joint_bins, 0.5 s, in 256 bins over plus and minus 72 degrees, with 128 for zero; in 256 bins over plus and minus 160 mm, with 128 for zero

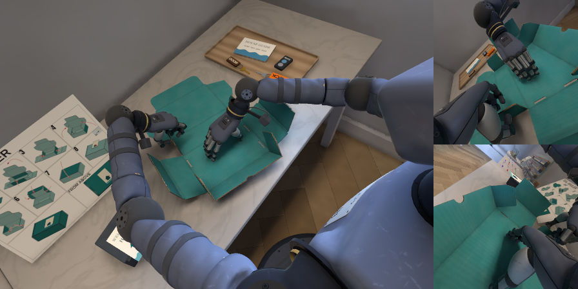R joints 50 19 -62 77 78 -64 -48, 525 11 15, 1 3 -100, 0 100 3, 96, tips 15 -11 122, 21 105 124, 4 107 125, -12 107 122, -28 103 103. L joints 64 20 -56 44 92 -78 -77, 640 141 59, -1 0 -100, 1 100 0, 13, tips 18 -27 107, 17 -67 107, 6 -43 76, -10 -40 66, -22 -40 59. Torso joints 685. Base. Camera 88 238 811, 50 -22 -84, -58 -81 -13

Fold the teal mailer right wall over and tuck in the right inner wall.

128 128 128 128 128 128 128 233 128 128 128 128 128 128 128 127 128 128 128 128 128 128 128 130 123 128 116 128 128 121 35 128 128 128 128 128 128 128 127 127 128 128 128 128 128 128 128 128 128 128
